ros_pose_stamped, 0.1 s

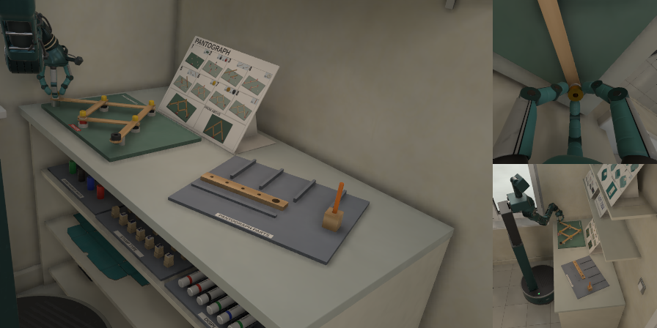R 471 330 844, 0 0 -100, -96 26 0, 27, tips 0 -21 153, 19 11 153, -20 11 153. Base. Camera -629 -916 1393, 82 38 -43, 47 -88 12
pose: {position: {x: 0.4709, y: 0.3305, z: 0.8437}, orientation: {x: -0.607, y: 0.795, z: -0.001, w: 0.000}}
gripper: {position: 0.0270}
thumb: {thumb_x: 0.0000, thumb_y: -0.0210, thumb_z: 0.1526}
index: {index_x: 0.0188, index_y: 0.0109, index_z: 0.1528}
middle: {middle_x: -0.0197, middle_y: 0.0114, middle_z: 0.1528}
base: {forward: 0.0000, left: 0.0000, turn_left: 0.000}

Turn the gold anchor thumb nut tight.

pose: {position: {x: 0.4706, y: 0.3295, z: 0.8436}, orientation: {x: -0.759, y: 0.651, z: -0.001, w: 0.000}}
gripper: {position: 0.0302}
thumb: {thumb_x: 0.0000, thumb_y: -0.0226, thumb_z: 0.1526}
index: {index_x: 0.0203, index_y: 0.0116, index_z: 0.1520}
middle: {middle_x: -0.0213, middle_y: 0.0126, middle_z: 0.1528}
base: {forward: -0.0001, left: 0.0000, turn_left: 0.000}
